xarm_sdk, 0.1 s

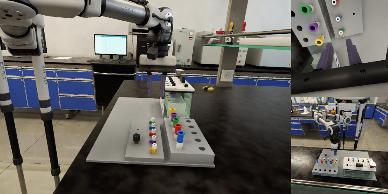R 705 66 139, 0 1 -100, -95 -30 0, 29. Base. Camera 845 -494 302, -29 91 -30, 95 31 4
arm.set_servo_cartesian([705.0, 65.6, 139.5, -179.8, 0.4, -72.6])
arm.set_gripper_position(227)
base.move(0.0, 0.0, 0.0)

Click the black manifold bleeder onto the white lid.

arm.set_servo_cartesian([698.9, 11.8, 116.5, -180.0, 0.4, -72.6])
base.move(0.1, 0.0, 0.0)
